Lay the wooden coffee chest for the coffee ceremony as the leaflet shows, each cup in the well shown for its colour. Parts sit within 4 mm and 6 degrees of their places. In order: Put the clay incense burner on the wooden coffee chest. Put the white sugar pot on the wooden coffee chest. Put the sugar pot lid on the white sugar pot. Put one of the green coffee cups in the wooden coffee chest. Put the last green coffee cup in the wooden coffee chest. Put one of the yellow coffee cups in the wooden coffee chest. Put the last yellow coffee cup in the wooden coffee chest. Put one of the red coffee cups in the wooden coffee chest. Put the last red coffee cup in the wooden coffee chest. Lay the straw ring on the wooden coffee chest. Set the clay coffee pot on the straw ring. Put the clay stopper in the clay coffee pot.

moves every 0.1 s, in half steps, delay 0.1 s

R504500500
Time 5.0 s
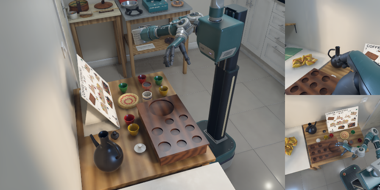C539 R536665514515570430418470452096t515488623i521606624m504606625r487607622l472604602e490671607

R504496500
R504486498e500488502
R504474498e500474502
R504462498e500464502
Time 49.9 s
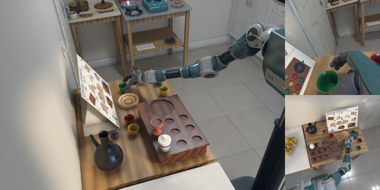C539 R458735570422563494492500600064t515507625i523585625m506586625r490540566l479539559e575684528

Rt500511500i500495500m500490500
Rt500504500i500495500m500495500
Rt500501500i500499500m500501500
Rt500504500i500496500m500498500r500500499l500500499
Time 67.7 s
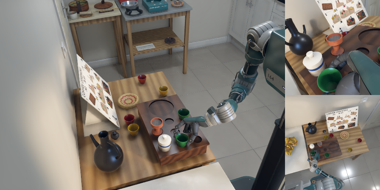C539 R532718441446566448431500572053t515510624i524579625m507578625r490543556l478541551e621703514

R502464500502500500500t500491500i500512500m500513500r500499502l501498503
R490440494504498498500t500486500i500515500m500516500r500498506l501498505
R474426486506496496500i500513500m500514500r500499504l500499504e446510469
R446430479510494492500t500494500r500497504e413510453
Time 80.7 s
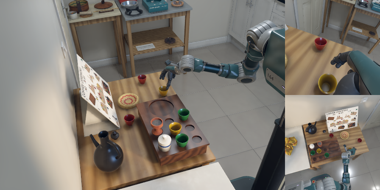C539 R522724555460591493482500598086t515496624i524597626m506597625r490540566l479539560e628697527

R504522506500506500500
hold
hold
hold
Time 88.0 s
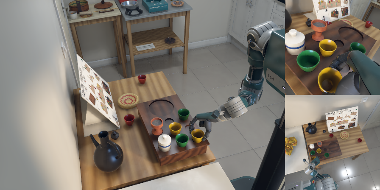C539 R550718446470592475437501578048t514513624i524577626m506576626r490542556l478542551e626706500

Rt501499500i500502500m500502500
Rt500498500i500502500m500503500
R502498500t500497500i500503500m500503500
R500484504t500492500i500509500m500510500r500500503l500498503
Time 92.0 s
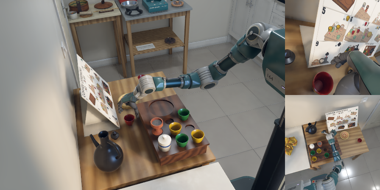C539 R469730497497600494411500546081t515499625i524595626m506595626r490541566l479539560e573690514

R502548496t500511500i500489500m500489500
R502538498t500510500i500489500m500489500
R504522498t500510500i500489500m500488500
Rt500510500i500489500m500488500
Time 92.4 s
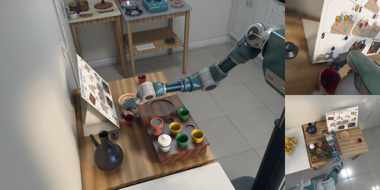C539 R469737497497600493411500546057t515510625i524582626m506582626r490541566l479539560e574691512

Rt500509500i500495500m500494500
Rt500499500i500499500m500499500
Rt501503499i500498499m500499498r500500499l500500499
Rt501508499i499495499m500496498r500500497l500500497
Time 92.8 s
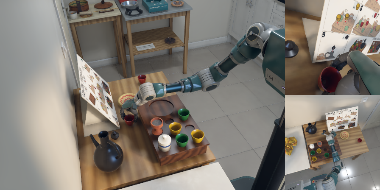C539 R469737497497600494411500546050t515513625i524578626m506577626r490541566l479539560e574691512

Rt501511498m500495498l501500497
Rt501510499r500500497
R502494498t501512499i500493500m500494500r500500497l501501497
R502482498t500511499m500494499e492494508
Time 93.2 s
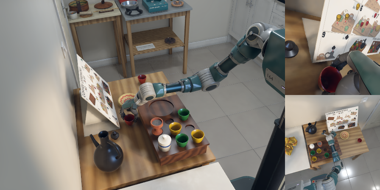C539 R469736497497600493411500546047t515514624i524577626m506576625r490540562l479539556e574691512

R502464498r500500497
R504442500i499493499r500500497l500500498
R508424498
R514406496t501512499r500501497l500500498
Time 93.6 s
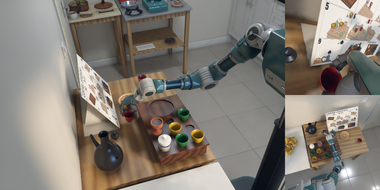C539 R470723496496600493411500546047t515514624i524577626m506576625r491540559l479540553e572690514

R524396492
R540396484
R556406475r499501498l500501499
R576426467502498498500
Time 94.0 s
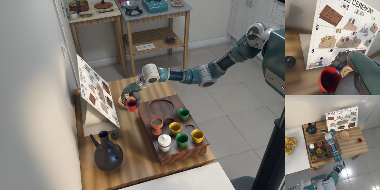C539 R479703493496600494411499546047t515514624i524577626m506576625r490542557l479540552e572688517

R592446461e524510512
R602468457e534516510
R604482455m500495499r500501499l500501499e540522504
R605496453500498498500e546526500
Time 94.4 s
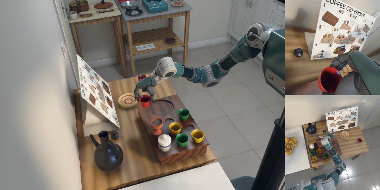C539 R497697485496600494411499546047t515514624i524577626m506576625r490542556l478541551e579692518

R607504451e550526497
R607510451e552526495
R607514453500498498500e554524495
R605522453e558524495
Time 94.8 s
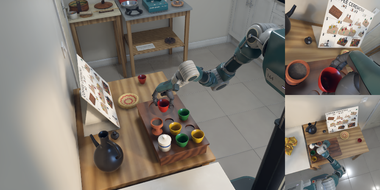C539 R519698475496600494410499545047t515514624i524577626m506576625r490543555l478542551e590697517

R604526455e560522495
R596532457e560518497
R582538463e560514501
R562544471e554510505
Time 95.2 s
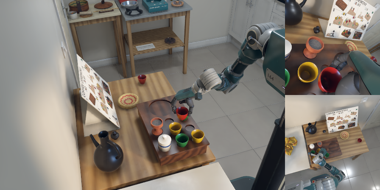C539 R539705466497600494410500544047t515514624i524577626m506576625r490543555l478542551e602701517

R542546482500498500500
R524542490
R512532496
R504518498
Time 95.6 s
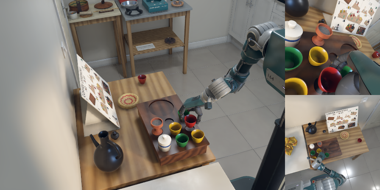C539 R544714464497600494410500543047t515514624i524577626m506576625r490543555l478542551e610701519

hold
hold
hold
R502500498496500500500
R502502500490500500500
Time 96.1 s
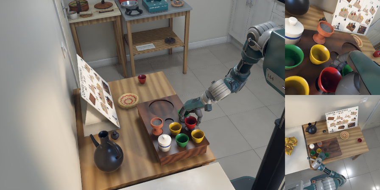C539 R544715464497600493410500543047t515514624i524577626m506576625r490543555l478542551e611701519

R502506502488500500500
R502506500
R502508500
R502508498
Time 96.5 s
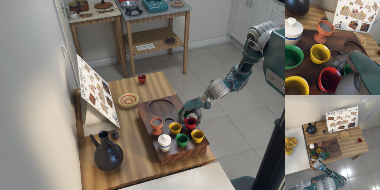C539 R544716464497599488410503543047t515514624i524577626m506576625r490543555l478542551e614700521

R502508498
R502508498
R502506498
hold
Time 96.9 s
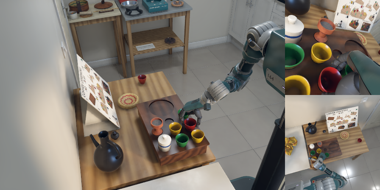C539 R544718464497599488410503543047t515514624i524577626m506576625r490543555l478542551e615700521

hold
R502500500
hold
Rt500506500i499497500m500498500
R502498498t500499500i500499500m500499500
Ri500501500m500501500
Rt500499500i500502500m500502500
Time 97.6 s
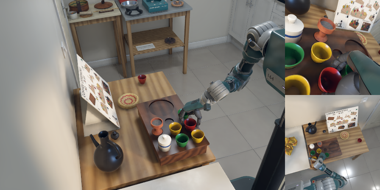C539 R544718464497599488410503543050t515512625i524578626m506577625r490543555l478542551e615700521

R502498498t500499500i500503500m500503500
Rt500498500i500503500m500503500
R502488500t500493500i500509500m500509500r500500503l500499503
R498472502t500488500i500513500m500514500r500499504
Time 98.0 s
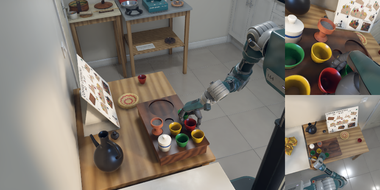C539 R544717464497599488410503543057t515510625i524582626m506581625r490543556l478541551e614700521

R486456514498504502500t500486500i500516500m500516500r500498507l501498506
R466448534498510504500r500499504l500499503e466494508
R451454557498516506500t500496500m500506500
R441468577496518508500r500500502l500500502
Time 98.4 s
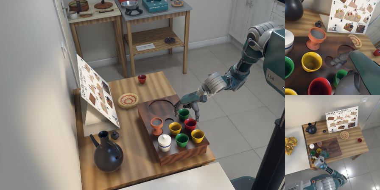C539 R536707473492599486414501551086t515496625i524598626m506597626r490541562l478540556e609699522

R441484587494520508500
R443494593494522508500r500500502
R445500595496524508500r500500502l501500502e512482536
R447504597496524510500r500500502e514482534
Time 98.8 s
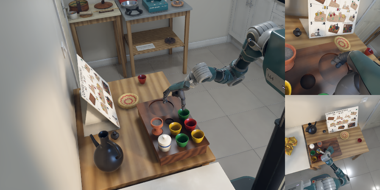C539 R523706493485597484423499564086t515496625i524598626m506597626r490541564l478540558e610696529

R451508597496524510500e516486528
R455512598496522510500r500499501
R455512598494522510500
R457512600494524510500
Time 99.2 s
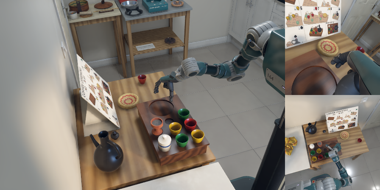C539 R512708515476595483435497576086t515497625i524598626m506597626r490540566l479540559e613694534

R459514600496524510500e502494512
R461516600496524510500e498492512
R463516602496522508500
R467516602496522508500
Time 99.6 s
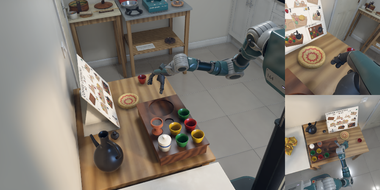C539 R503712537467593484448497586086t515497625i524598626m506597626r490540566l479540559e612692536

R469518602496524510500
R469520602496524510500e482496506
R471520602496524510500e476492508
R473520604496522510500e472490508
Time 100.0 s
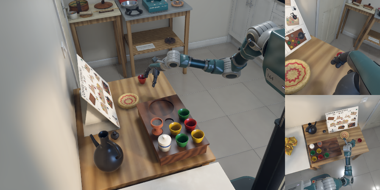C539 R497715557460590486462497592086t515497625i524598626m506597626r490540566l479540559e608691537

R477522602494522508500e470490506
R481524602496522508500e466490506
R485526598496522508500e466488506
R491528586498518508500
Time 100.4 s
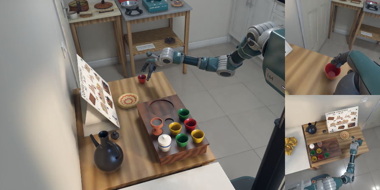C539 R491721582452587490479500598086t515497625i524598626m506597626r490540566l479540559e602689538

R495528568498514506500
R496528542500510504500
R498522520500506502500
hold
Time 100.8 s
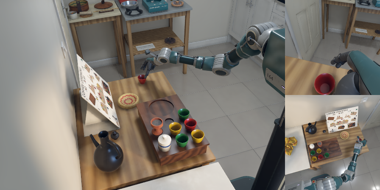C539 R490727591449586492485500599086t515497625i524598626m506597626r490540566l479540559e597688538

R502502498
hold
hold
hold
R496520496t500501500i500499500m500498500
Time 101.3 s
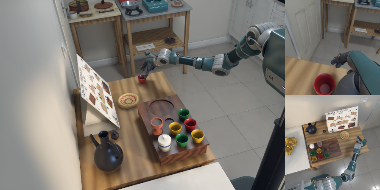C539 R490727591449586492485500599086t515497625i524598626m506597626r490540566l479540559e597688538

R490542494t500507500i500493500m500492500
R488548494t500510500i500490500m500489500
R490536496t500510500i500491500m500488500
R496518496t500509500i500491500m500488500
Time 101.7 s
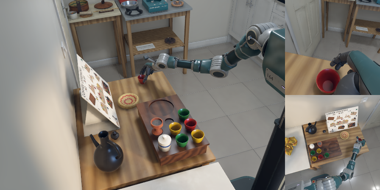C539 R487736590449586492484500599067t515505625i524588626m506587626r490540566l479540559e593689535

R502504498t500509500i500491500m500488500
Rt500509500i500491500m500495500
Rt500509500i500491500m500495500
Rt500497499m500499499
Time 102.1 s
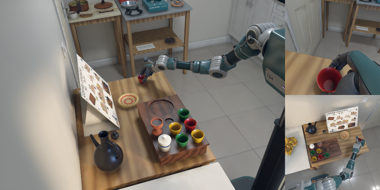C539 R487737590449586492485500599050t515514625i524579626m506578626r490540566l479540559e593689535

Rt501500499i500499499m500497499
Rt501506499i499498499m500496499r500501498l500500499
Rt501513499i499498499m500495499r500500497l500500497
R504496498
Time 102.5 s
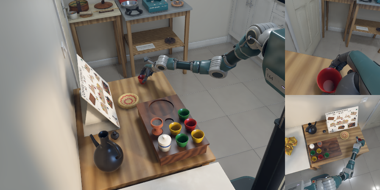C539 R487737590449586492485500599048t515513624i523578625m506576625r490540564l479540558e593689535

R504484494500498500500t501512499i500494500m500493499r500500497
R506472486m500492499r500500497l501501498
R512458470500494500500i500493499l501501498
R519452450500488500500r500500497l501501498
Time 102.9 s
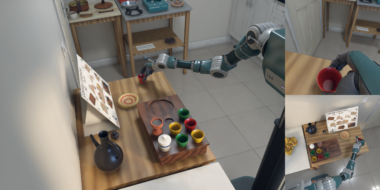C539 R489730586449586490481500598047t515514624i524577626m506575626r490540561l479540555e596689535

R525448428500482500500t500512499l500500498e550506509
R529450414500480500500e554506507
R531454404500478500500r500501497l500500498e552508503
R531458400500476500500e548508499
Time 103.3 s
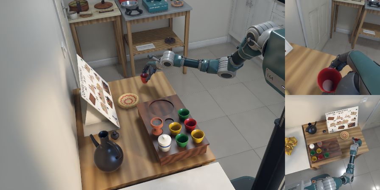C539 R494721567451586484467500594047t515513624i524576625m506575626r490541558l479541553e607692536

R533464396500476500500e544506500
R533466396500476500500i499495500r499501499l500501499e540502498
R533470394498474500500e536502498
R531470394498474500500e530502498
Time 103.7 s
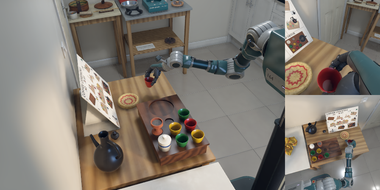C539 R501714544455586475451500587047t515514624i524577626m506575626r490542556l478542551e616693535

R533474394498474500500m500493498r500502499e526502498
R533476394500474500500e524502496
R531478394500476500500e518502494
R531482392498476500500e514502494
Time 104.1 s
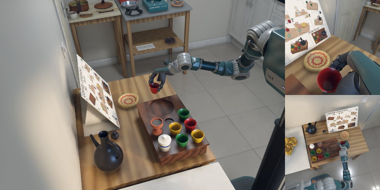C539 R508709522460586468437499577047t515513624i524576626m506575626r490543556l478542551e621694533

R533484390498474500500
R533488392500474500500
R533492392500474500500
R531496392500474500500e500508488
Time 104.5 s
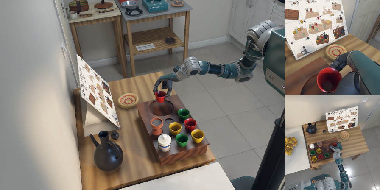C539 R515707498467586461423500564047t515513624i524576626m506575626r490543556l478542551e623696530

R529502398498476500500e500508488
R527510410498480500500e502508486
R523520426500484500500
R517526444500486500500
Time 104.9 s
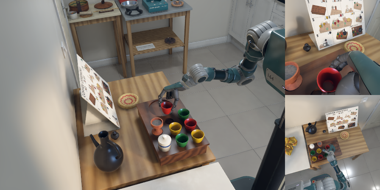C539 R519709482472586457416500554047t515513624i524576626m506575626r490543556l478542551e623698526

R512530466
R508528484500496500500
R504516494
hold
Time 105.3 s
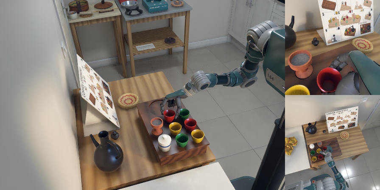C539 R521715477474586456414500550047t515513624i524576626m506575626r490543556l478542551e625698524

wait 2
R502502498
R502504498502500498500
R504506498
R502508498
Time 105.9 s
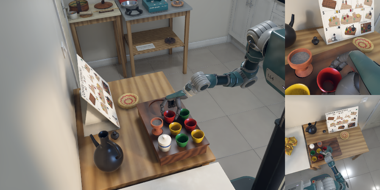C539 R521716477475587457414500550047t515513624i524576626m506575626r490543556l478542551e625699524

R502510498
R502508498
R502508498
R502508498
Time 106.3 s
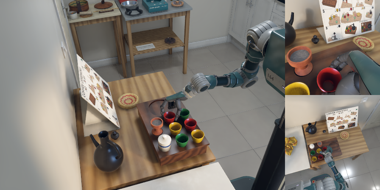C539 R521718477475587457414500550047t515513624i524576626m506575626r490543556l478542551e626699524

hold
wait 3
R502502500
hold
R502502498
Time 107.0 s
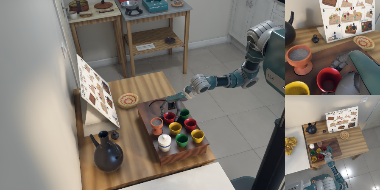C539 R521719477475586456414500550047t515513625i524576626m506575625r490543556l478542551e626699524

hold
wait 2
Rt500506500i500498500m500496499
R502498500t499500500i500500501m500499500
Rt500499500i500501500m500501500
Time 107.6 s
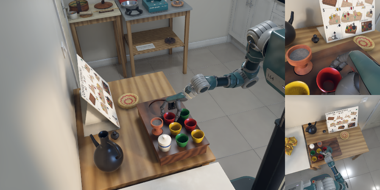C539 R521719477475587457414500550049t515512625i524577626m506575625r490543556l478542551e626699524

Rt500499500i500502500m500502500
Rt500498500i500503499m500503500
Rt500498500i500503500m500503500
R502488498t500493500i500509500m500510500r500498504l500499501
R504474500t500488500i500513500m500515500l501498505
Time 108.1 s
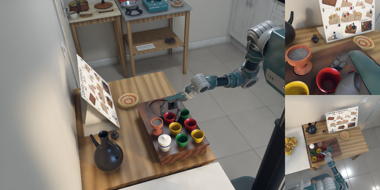C539 R521718477475587457414500550056t515509625i524582626m506580625r490543556l478541551e626699524

R504458504t500486500i500515500m500517500r500498507l500499504
R506450506t500492500l500499503
R504448504i500505499l500500502e476494518
R504456502r500500502
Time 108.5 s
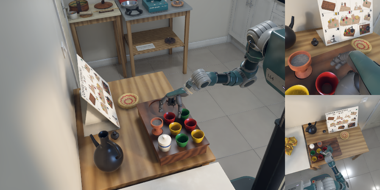C539 R522710479475586457414500551084t515497625i524596626m506596626r490541563l478540556e623698526

R502474500r500500502l500500502
Rr500500502
Rr500500502l500500502
hold
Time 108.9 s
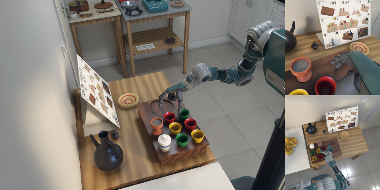C539 R522705479475587457414500550084t515497625i524597625m506596625r490541566l478540559e621698527

Rl501500501
Rt500496499i499505498m500502499r500499501
Rt499485496i499517494m500512496r499501515l501499506
Rt499475490i498525488m499519493r497523541l499505528
Rt502472484i498524487m498527487r496566545l495538545
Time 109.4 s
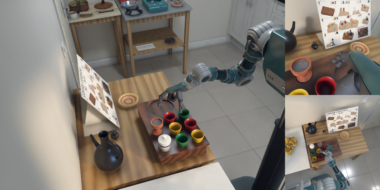C539 R522705479475587457414500550096t514479619i523616617m506611621r489548595l480539576e621698527

Rt501480485i498518487m498519489r498586524l490578526
Rt498489490m499513491r500569500l489577501
Rt499493493m500508494r502528492l497548482
Rt500498497r501511493l501515487
